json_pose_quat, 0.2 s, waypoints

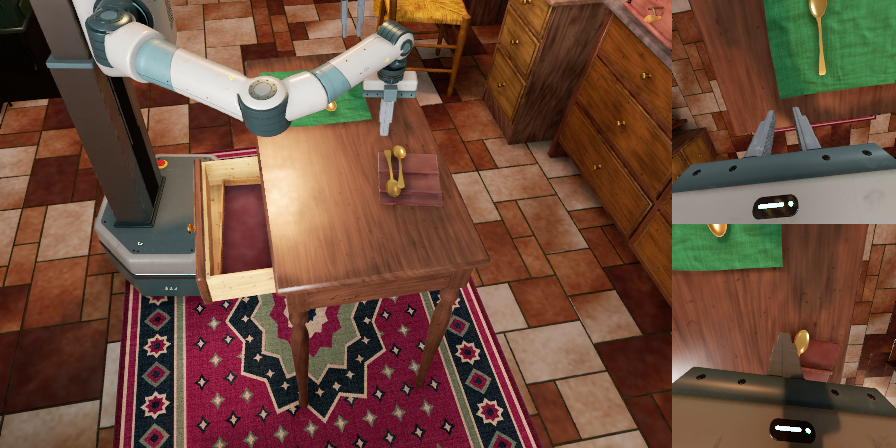R 719 -287 202, 0 0 -100, 100 -2 0, 0. L 647 111 248, 0 0 -100, -99 -15 0, 33. Base. Camera 547 -1385 1122, 3 64 -76, 100 -2 2
{"right": {"position": [0.719, -0.287, 0.202], "rotation": [0.001, -0.715, -0.699, -0.002], "gripper": 0.000}, "left": {"position": [0.647, 0.111, 0.248], "rotation": [0.001, -0.759, 0.651, 0.001], "gripper": 0.033}, "base": [0.000, 0.000, 0.000]}

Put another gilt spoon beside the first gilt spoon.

{"right": {"position": [0.753, -0.349, 0.213], "gripper": 0.035}, "left": {"position": [0.647, 0.111, 0.249]}}
